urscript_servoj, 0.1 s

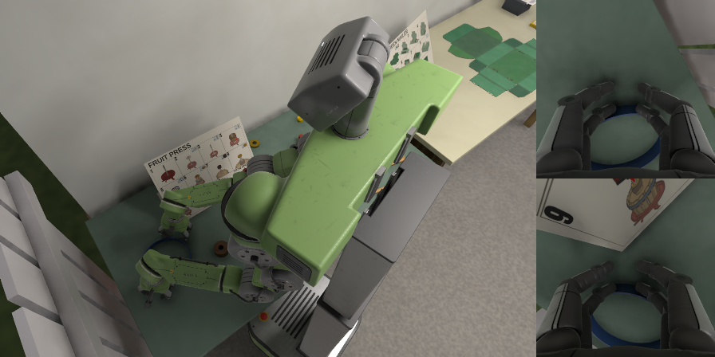R joints -43 34 15 25 156 74 -6, 512 194 -21, 18 10 -98, -85 -49 -21, 29, tips 19 -23 147, 18 23 146, -18 23 146, -18 -23 146. L joints 29 -19 29 83 29 -98 -149, 402 381 -21, 17 11 -98, 84 50 21, 30, tips 19 23 147, 18 -23 146, -18 -22 147, -18 24 147. Torso joints 776. Base. Camera -131 439 1220, 35 -44 -83, -78 -63 0
servoj([-0.7587, 0.5991, 0.2651, 0.4363, 2.7223, 1.2933, -0.1076]) # right
rq_move(196) # right
set_thumb([0.019, -0.023, 0.147]) # right
set_index([0.018, 0.023, 0.146]) # right
set_middle([-0.018, 0.023, 0.146]) # right
set_ring([-0.018, -0.023, 0.146]) # right
servoj([0.5086, -0.3309, 0.5055, 1.4539, 0.5077, -1.7037, -2.5990]) # left
rq_move(194) # left
set_thumb([0.019, 0.023, 0.147]) # left
set_index([0.018, -0.023, 0.146]) # left
set_middle([-0.018, -0.022, 0.147]) # left
set_ring([-0.018, 0.024, 0.147]) # left
set_torso([0.776])
set_base([0.000, 0.000, 0.0000])

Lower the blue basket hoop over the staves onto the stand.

servoj([-0.7629, 0.5290, 0.3578, 0.4834, 2.6990, 1.3756, -0.1384]) # right
rq_move(195) # right
set_thumb([0.019, -0.022, 0.147]) # right
set_index([0.018, 0.023, 0.147]) # right
set_middle([-0.018, 0.024, 0.147]) # right
set_ring([-0.018, -0.022, 0.146]) # right
servoj([0.4983, -0.3540, 0.5416, 1.4859, 0.5364, -1.7587, -2.5656]) # left
rq_move(192) # left
set_index([0.018, -0.023, 0.147]) # left
set_middle([-0.018, -0.024, 0.147]) # left
set_ring([-0.018, 0.022, 0.147]) # left
